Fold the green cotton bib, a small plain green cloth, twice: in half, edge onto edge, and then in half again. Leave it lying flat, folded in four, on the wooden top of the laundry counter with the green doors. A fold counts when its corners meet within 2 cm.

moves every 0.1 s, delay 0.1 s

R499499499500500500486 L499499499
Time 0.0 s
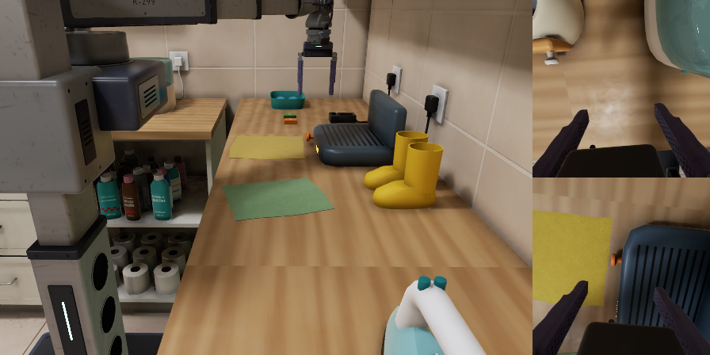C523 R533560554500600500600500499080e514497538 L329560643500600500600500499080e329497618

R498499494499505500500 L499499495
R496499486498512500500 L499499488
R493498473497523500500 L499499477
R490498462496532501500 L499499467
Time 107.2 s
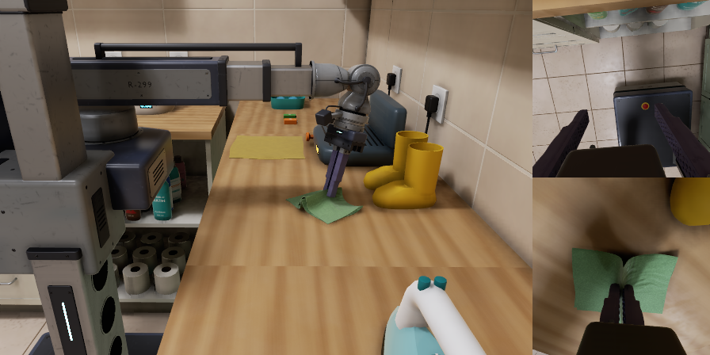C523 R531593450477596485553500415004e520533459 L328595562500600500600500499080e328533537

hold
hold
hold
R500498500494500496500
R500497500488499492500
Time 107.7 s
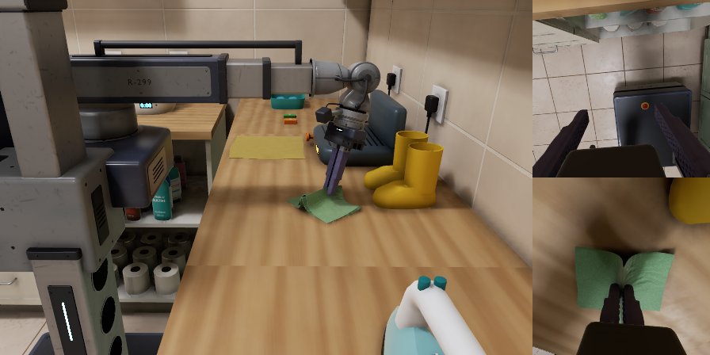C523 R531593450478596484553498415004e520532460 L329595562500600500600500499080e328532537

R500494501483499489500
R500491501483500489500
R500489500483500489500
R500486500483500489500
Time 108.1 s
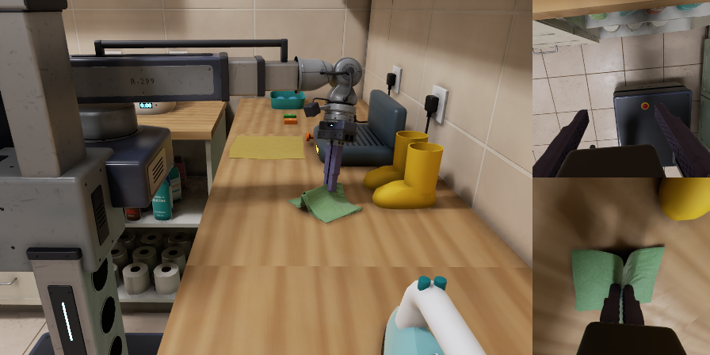C523 R531590450491592463552472419004e512532470 L329595562500600500600500499080e328532537

R499483500483500489500
R499481500483500490500
R499480500484500490500
R500478500484500490500
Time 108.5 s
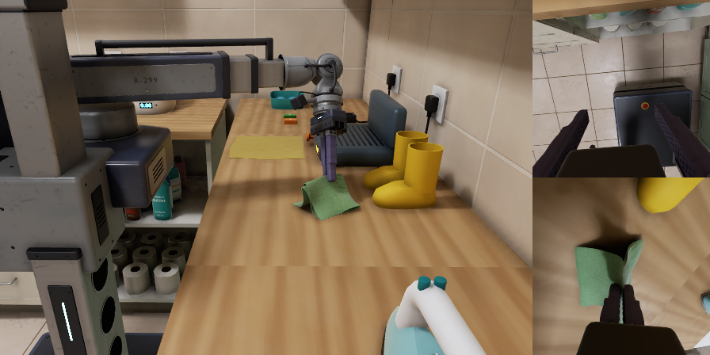C523 R531584450504582443546448428004e504532479 L328595562500600500600500499080e328532537

R500478500485500491500
R499478500486500492500
R499485500491500495500
hold
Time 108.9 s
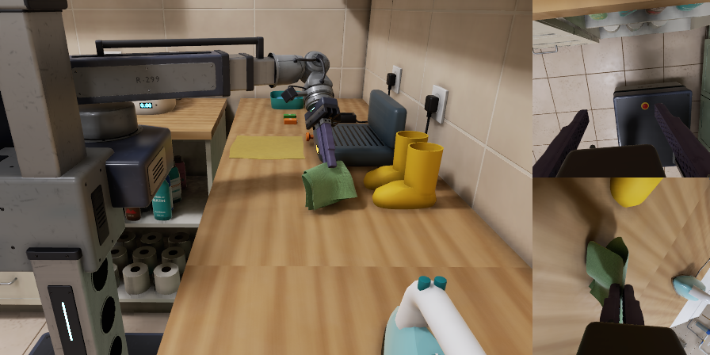C523 R531577450512571430540432438003e500532486 L328595562500600500600500499080e328532537

hold
hold
hold
hold
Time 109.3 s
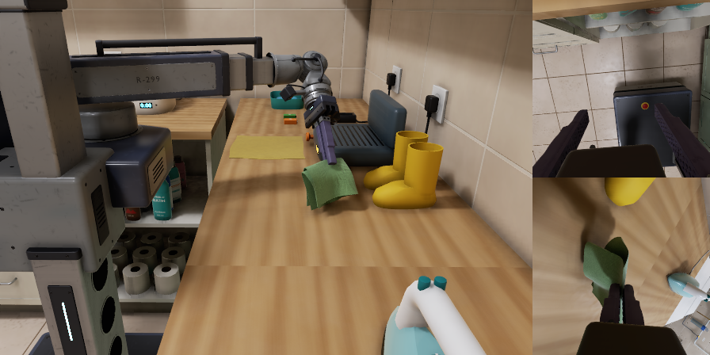C523 R531577450512570430539432438003e500532486 L328595562500600500600500499080e328532537

hold
hold
hold
hold
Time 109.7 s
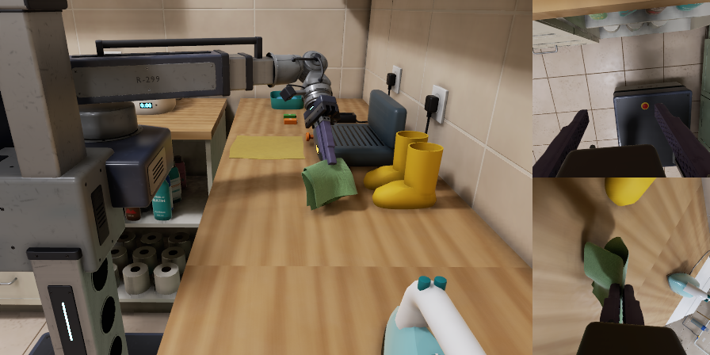C523 R531577450512570430539432438003e500532486 L328595562500600500600500499080e328532537

hold
hold
hold
hold
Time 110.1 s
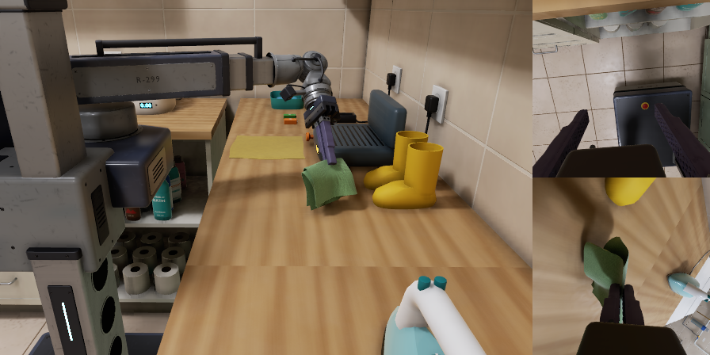C523 R531577450512570430539432438003e500532486 L328595562500600500600500499080e328532537

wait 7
R499502501e500503500 L499503500e500503500
R499507501e500508500 L499508500e500508500
R500511500e500512500 L499512500e500512500
R500508500e500510500 L500509500e500510500
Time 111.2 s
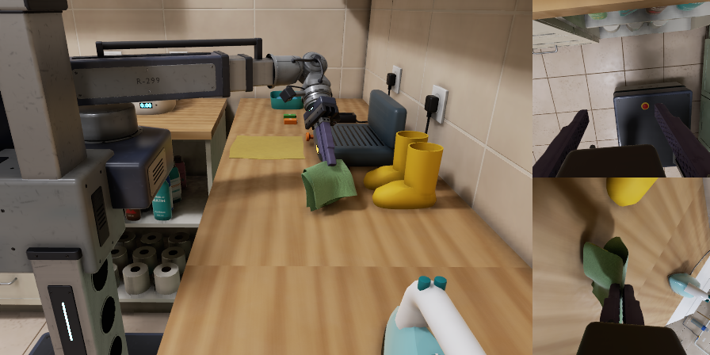C523 R531579450512570430539432438003e500535486 L328597562500600500600500499080e328535537

hold
hold
hold
hold
